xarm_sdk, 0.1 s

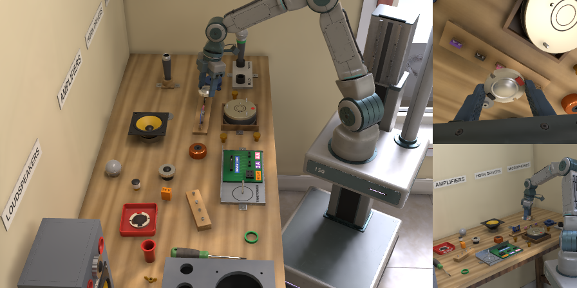R 163 -518 110, 17 -9 -98, 45 89 0, 57. Base. Camera 1470 295 1153, -66 -39 -64, -51 86 0
arm.set_servo_cartesian([162.8, -517.9, 109.7, -179.7, 11.2, 153.5])
arm.set_gripper_position(440)
base.move(0.0, 0.0, 0.0)

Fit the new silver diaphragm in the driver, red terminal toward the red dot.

arm.set_servo_cartesian([148.3, -462.9, 109.7, -180.2, 12.1, 163.9])
arm.set_gripper_position(419)
base.move(0.1, 0.0, 0.0)
